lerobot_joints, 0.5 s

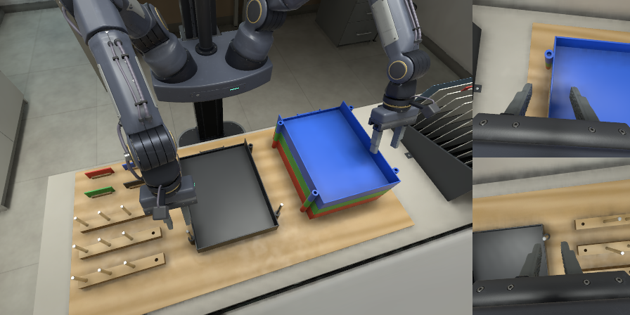R joints -4 47 -4 72 -25 45 15, 655 -216 164, 32 -1 -95, -2 -100 0, 30. L joints 18 34 -1 83 -15 33 -12, 598 393 171, 42 0 -91, 1 -100 0, 60. Torso joints 587. Base. Camera 861 -147 749, -50 17 -85, 28 96 3
{"right_j1.pos": -3.9, "right_j2.pos": 47.1, "right_j3.pos": -4.0, "right_j4.pos": 71.8, "right_j5.pos": -24.5, "right_j6.pos": 44.6, "right_j7.pos": 14.5, "right_grip.pos": 28, "left_j1.pos": 18.3, "left_j2.pos": 34.0, "left_j3.pos": -1.0, "left_j4.pos": 83.0, "left_j5.pos": -15.5, "left_j6.pos": 33.5, "left_j7.pos": -12.5, "left_grip.pos": 55, "t1.pos": 586.6, "forward.pos": 0.0, "left.pos": 0.0, "turn_left.pos": 0.0}

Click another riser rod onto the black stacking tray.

{"right_j1.pos": 2.8, "right_j2.pos": 38.1, "right_j3.pos": -5.7, "right_j4.pos": 86.2, "right_j5.pos": -23.2, "right_j6.pos": 43.6, "right_j7.pos": 13.6, "right_grip.pos": 28, "left_j1.pos": 18.3, "left_j2.pos": 34.1, "left_j3.pos": -1.0, "left_j4.pos": 82.9, "left_j5.pos": -15.5, "left_j6.pos": 33.5, "left_j7.pos": -12.5, "left_grip.pos": 55, "t1.pos": 586.6, "forward.pos": 0.1, "left.pos": 0.1, "turn_left.pos": 0.0}
